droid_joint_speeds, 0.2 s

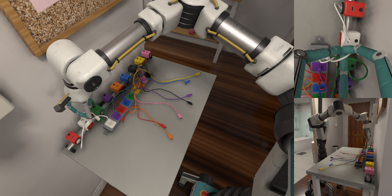R joints 114 18 -105 94 96 -75 100, 672 24 150, 21 4 -98, 89 -43 17, 0, tips 0 -8 201, 5 0 201, -3 4 202. Torso joints 277. Base. Camera 277 201 681, 32 -53 -79, -88 -47 -4

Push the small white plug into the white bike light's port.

[0.00, 0.03, 0.00, 0.03, 0.01, 0.03, 0.01, 1.00, 0.000, 0.024, -0.005, 0.000, 0.000, 0.000, 0.000, 0.000, 0.000, 0.000, 0.000, 0.000, 0.00]
